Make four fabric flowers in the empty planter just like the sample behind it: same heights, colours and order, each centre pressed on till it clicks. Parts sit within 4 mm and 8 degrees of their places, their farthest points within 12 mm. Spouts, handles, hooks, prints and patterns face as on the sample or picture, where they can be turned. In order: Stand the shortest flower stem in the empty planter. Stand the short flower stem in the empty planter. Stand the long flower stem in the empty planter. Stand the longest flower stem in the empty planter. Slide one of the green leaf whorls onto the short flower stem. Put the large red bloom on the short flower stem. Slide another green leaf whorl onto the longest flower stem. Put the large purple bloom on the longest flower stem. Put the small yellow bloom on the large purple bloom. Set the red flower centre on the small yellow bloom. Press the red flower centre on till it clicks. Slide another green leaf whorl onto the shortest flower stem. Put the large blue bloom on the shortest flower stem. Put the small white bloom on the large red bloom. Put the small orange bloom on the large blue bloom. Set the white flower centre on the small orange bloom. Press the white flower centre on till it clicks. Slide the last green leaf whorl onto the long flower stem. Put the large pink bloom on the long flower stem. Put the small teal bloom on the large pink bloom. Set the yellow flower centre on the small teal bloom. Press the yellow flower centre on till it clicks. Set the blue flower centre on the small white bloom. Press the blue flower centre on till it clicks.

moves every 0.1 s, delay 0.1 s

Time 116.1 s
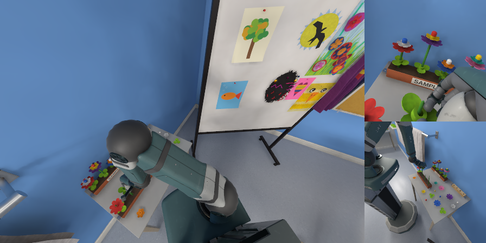C548 R415695293476593471426502568005t517532606i518561607m507544565e467561287

R500493500
R500486500
R501481500
R501479500
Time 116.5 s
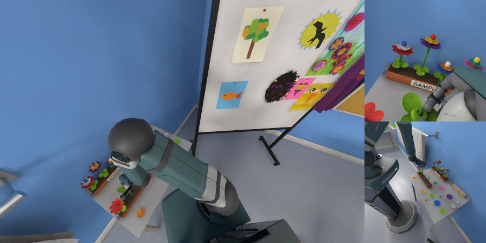C548 R415692293476593471426501568005t517532606i518561607m507544565e469558287

R500477501
R499478502
R497484508500502500500
R493490515500503500500
